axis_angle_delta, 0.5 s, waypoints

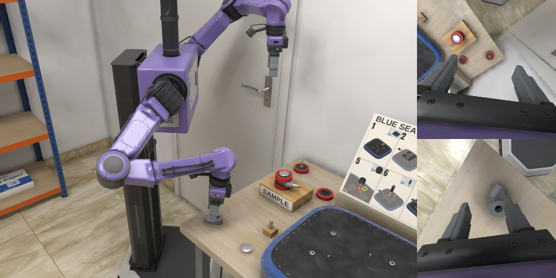R 235 -358 59, -17 -2 -99, -8 100 0, 56. L 424 -26 460, 0 0 -100, 0 100 0, 94. Base. Camera 324 -1366 883, -9 88 -47, 100 10 0

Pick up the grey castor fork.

right position: -1.1 2.1 -3.0; rotation: -0.03 0.75 -0.67 5.8
left position: -0.1 0.0 0.0
base: 0.0 0.0 0.0
